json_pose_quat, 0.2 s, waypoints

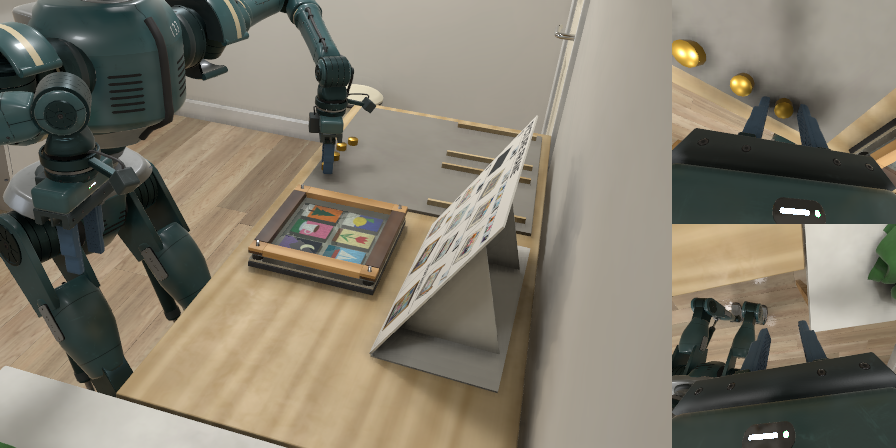R 326 -333 975, 1 2 -100, 31 -95 -2, 40. L 256 378 821, 0 0 -100, 59 -80 0, 40. Base. Camera 994 -841 1504, -43 75 -51, 84 53 7
{"right": {"position": [0.326, -0.333, 0.975], "rotation": [0.009, -0.987, -0.157, -0.005], "gripper": 0.040}, "left": {"position": [0.256, 0.378, 0.821], "rotation": [0.000, 0.950, 0.313, 0.001], "gripper": 0.040}, "base": [0.000, 0.000, 0.000]}

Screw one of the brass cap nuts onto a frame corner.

{"left": {"position": [0.256, 0.378, 0.822], "gripper": 0.000}}
